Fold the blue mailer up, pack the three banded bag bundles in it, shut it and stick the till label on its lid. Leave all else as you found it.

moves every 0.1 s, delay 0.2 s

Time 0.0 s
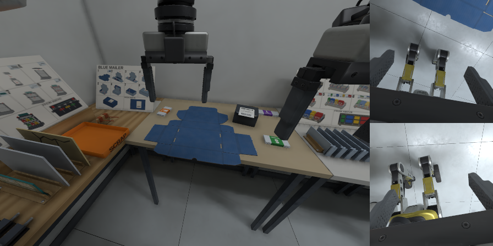C534 R550531285500600500600500494110e603481236 L496531319500600500600500494110e431489290

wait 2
R499500500500502502500
R498500499500504504500
R498499498499507507500e505504493
R497498498499510510500
R495497498498513513500e510508489
R493496498497515517500e511510487
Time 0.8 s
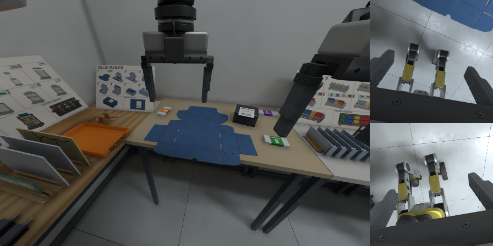C534 R549531285490599500598510484110e606483234 L496531319500600500600500494110e431489290

R491493498496517520500e514513485
R490490499495520523500e515517485
R489486500493522525500e517520485
R489482502491523528500e517523485
R489477504489523532500e518526485
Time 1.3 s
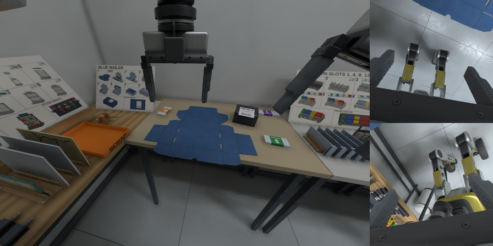C534 R544526284453588502577542451110e613491226 L496531319500600500600500494110e431489290

R490472506486523535500e518530486
R493466507482522538500e518534489
R496462509478521540500e517537493
R501459512474518542500e516539497
R506459515470514544500e514542502
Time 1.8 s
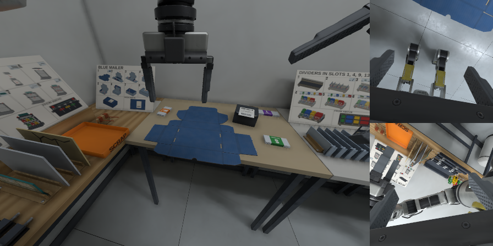C534 R540510287410543512513552416110e622508220 L496531319500600500600500494110e431489290

R511459518466510545500e512543507
R515462522462505545500e510544513
R517467526459500545500e508543520
R516475532456495544500e503541524
R513482539453490543500e500537531 Le500500500
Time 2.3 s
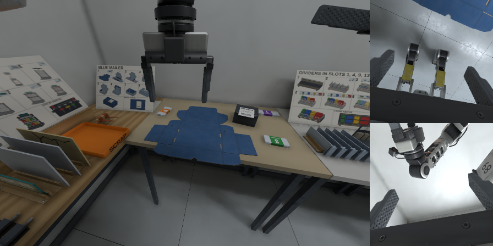C534 R547490298406473523481482403110e628530225 L496531319500600500600500494110e431489290

R508492549450487540500e497533536
R499502557447485537500e493527541
R488515563445485532500e490520543
R475528564444486526500e486512546
R465538559444487519500
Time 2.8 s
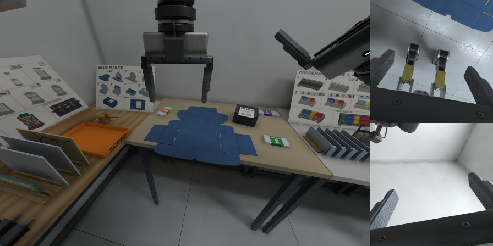C534 R548488325431445547540417461110e626546245 L496531319500600500600500494110e431489290

R458547550445488512500e483497541
R457554539446491507500e483490536
R459559528447494502500e485485531
R465562518448497499500e483481529
R474563509449501497500e486478523
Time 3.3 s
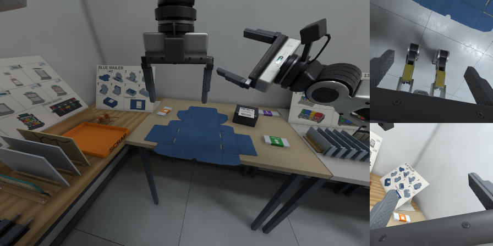C534 R527514349428492569558438553110e617544266 L496531319500600500600500494110e431489290

R485561500450506495500e487474518 Le500500501
R496558493452510493500e487474515
R506551488455514492500e489473511
R515545485459518490500e490473508
R522537483463520489500e490474506
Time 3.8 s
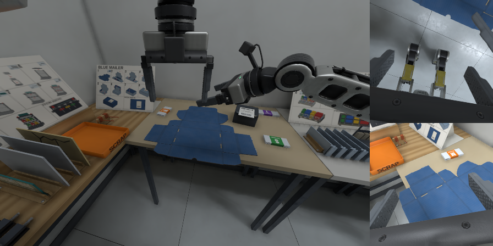C534 R520545348438556555565497576110e610531276 L496531319500600500600500494110e431489290

R525530480466521489500e491475504
R528522479470522488500e492476502
R529515479474522487500e492477501
R528510479478521488500e492480500
R526505480481520488500e493481499
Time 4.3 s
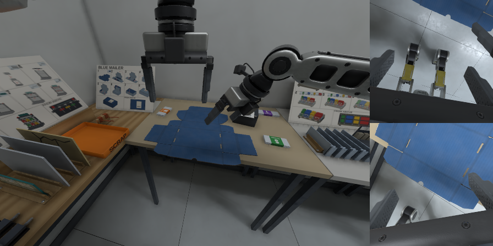C534 R533560338470591528590518539110e606518278 L496531319500600500600500494110e431489290

R525502482484518489500e494484499
R522499484487515490500e495485498
R518498486489513491500e496488498
R515497489492511492500e496491499
R511497491494509494500e497493499
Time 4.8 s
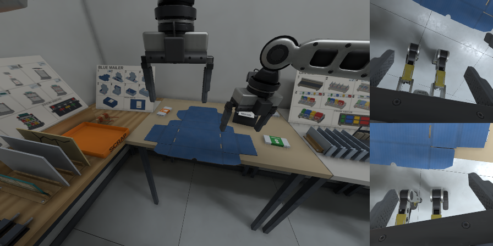C534 R545561328493600506600507504110e603510277 L496531319500600500600500494110e431489290

R507498493496506496500e498495499
R504499497498503498500e498496499
R502500499e499498500
hold
hold
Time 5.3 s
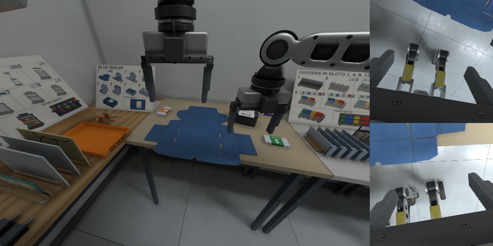C534 R549560325500600500600500494110e602507276 L496531319500600500600500494110e431489290

hold
B501500499
B509500496
B522500491
B537500485
B549499479
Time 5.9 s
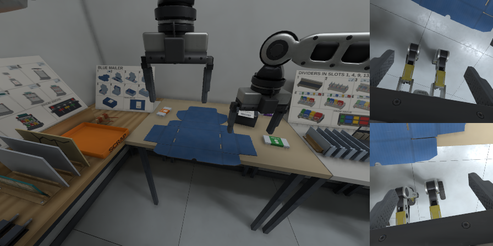C533 R549560325500600501600500494110e602507278 L496531319500600500600500494110e431489293

B557498476
B561498474
B560499474
B554499477
B545499481
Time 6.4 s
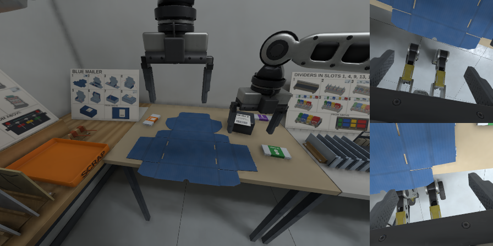C534 R549560325500600500600500494110e603507278 L496531319500600500600500494110e431489294

R500499499 B533499486
B519500491
hold
hold
hold
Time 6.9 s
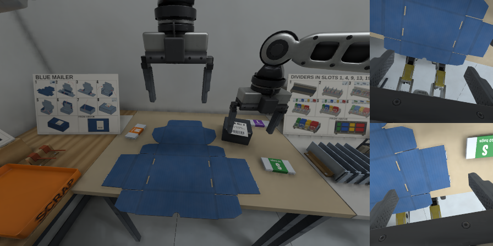C534 R549560325500600500600500494110e602507276 L496531319500600500600500494110e431489290

hold
hold
hold
R488513510 L489516508
R475526520500500501500 L479531517500500499500
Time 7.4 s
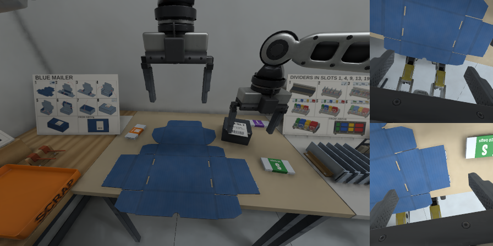C534 R549560325500600500600500494110e602507276 L496531319500600500600500494110e431489290

R469532525 L473539522
R471531524500500502500 L474538520
R474533523 L475537519500500499500e480518504
R476536522500500502500 L474537520e481517503
R484541518 L474537520e482519503
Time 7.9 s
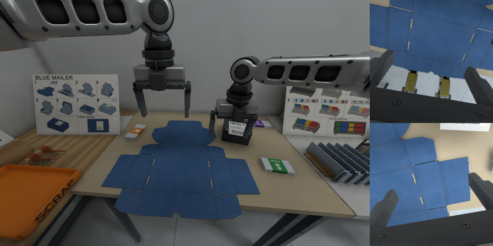C534 R535575337498600500600502494110e589514289 L483550329502600500600498494110e419499294

R493542514501500502500 L475537520500500499500e484520503
R499528508 L475537520
L475537520
R500500500 L477539519501500499500
L480541518
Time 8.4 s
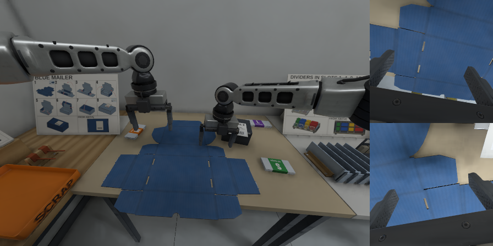C534 R531591343496600500600504494110e584522294 L470570340503600499600497494110e411510296

L487544516e498520506
L494543513500500499500e503518507
L498527506
L499509502
hold
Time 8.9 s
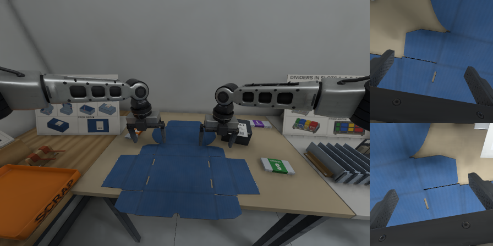C534 R531591343495600500600505494110e584522294 L463591347505600499600495494110e410520299

hold
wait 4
L501500499
hold
L500500500
hold
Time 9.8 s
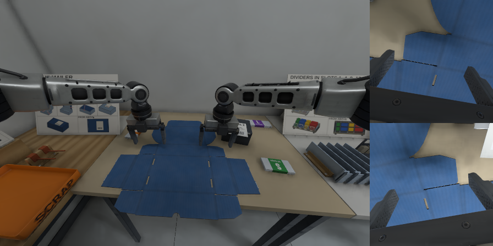C534 R531591343495600500600505494110e584522294 L464591347505600500600495494110e410520299

R499507500 L500507500
R498520499e496505503 L500521499
R497527499e495509504 L501528500
R497523500 L501524500
R499514500 L501514500
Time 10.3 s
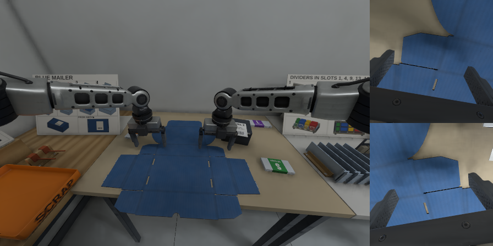C534 R530598343496600500600504494110e583524295 L464598347505600499600495494110e411523300

R500506500 L500506499
L500502500
hold
R500502500
R498502500 L503502500
R495502500 L507502500
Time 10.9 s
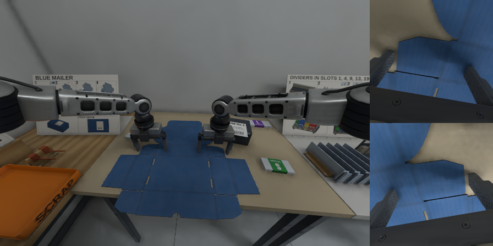C534 R530601343496600500600504494110e582526296 L464601347504600500600496494110e411525301

R493503500500500500500 L509498499
R494504500500500499500 L506493499
R495504500500500499500 L504483500500500494500
L506473500500500486500
L510467500499500481500
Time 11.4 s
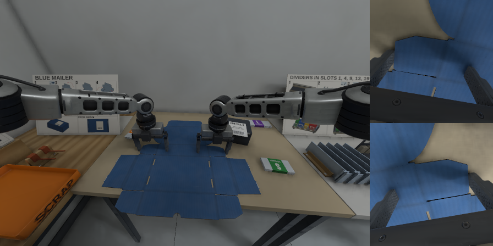C534 R529601343498600500600502494110e581526296 L465599347504600500600496494110e411524300

L514467500499501480500
L518474499499501481487e488501493
L521485499499500484500
L526499499499500488466
L528516498499501493500
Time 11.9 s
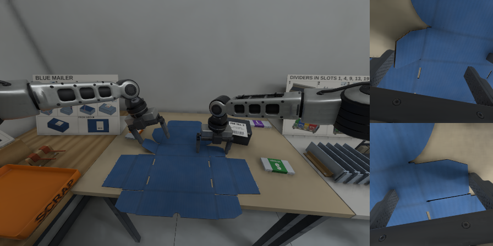C534 R529601344498600501600502494110e581526297 L470584347533594499594467495098e403524296

L525531499499501496481
L518544499
R498504499499500500500 L515534500500500497492
R499502499500500501500 L511523499
R499501499500500502500 L505517500e503505502
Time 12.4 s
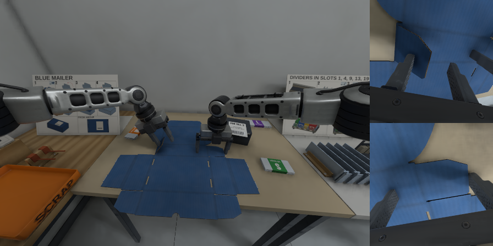C534 R528601343497600501600503494110e581526296 L482593346540592497592460495045e408530300

R498502499 L502508501
R497499499
R497494499499500501500
R496483500499500506500
R494473500500500513500
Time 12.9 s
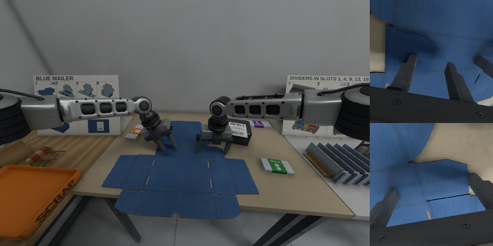C534 R528601343497600501600503494110e581526296 L484598346540591497591460495045e409532300

R491468500501500518500
R486467500501500520500
R482473501500500519487
R479485501500500516500
R476499501500500511463e499507501
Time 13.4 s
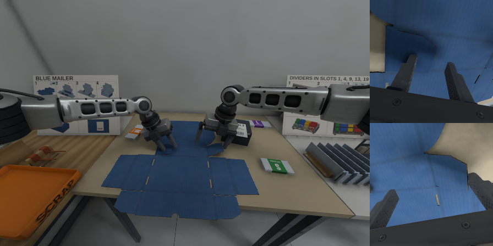C534 R525587344472596502596528494110e591526291 L484598346540592498591460495045e409532301

R472515500500499507500e490507506 L501505500
R473531500499499503481e486514509
R480545500e486522510
R484536502500500503493e490519507
R490524501
